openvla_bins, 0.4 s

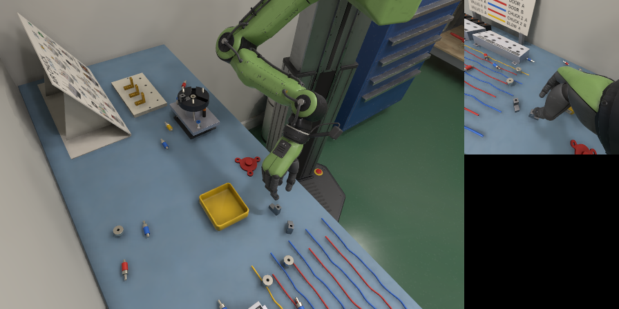R 127 93 791, 11 79 61, -79 44 -43, 15, tips 15 25 124, 15 68 126, 7 43 74, -10 40 66. Base. Camera 758, 6 -65 -76

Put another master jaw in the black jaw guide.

126 152 156 128 128 128 41 128 128 128 128 128 128 128 128 128 128 128 128 128 128 128
